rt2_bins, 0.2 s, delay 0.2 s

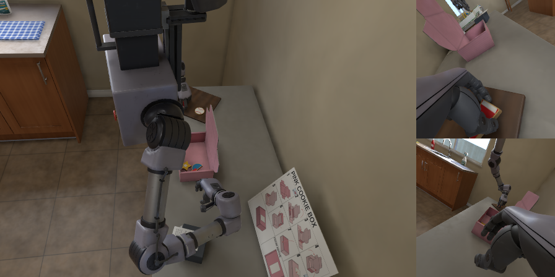R 171 -191 176, -20 21 -96, 3 98 21, 36, tips 15 21 124, 23 73 125, 5 73 125, -11 40 66, -27 38 59. L 264 491 27, 0 0 -100, -11 99 0, 37, tips 15 -16 124, 22 -62 126, 5 -74 125, -11 -40 62, -27 -38 56. Base. Camera -68 -754 1252, 25 60 -76, 95 -30 8

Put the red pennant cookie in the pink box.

0 128 128 128 128 128 128 157 128 128 128 128 128 128 128 128 128 128 128 128 128 128 128 128 128 133 128 128 128 194 128 128 128 128 128 128 128 128 128 128 128 128 128 128 128 128 128 128
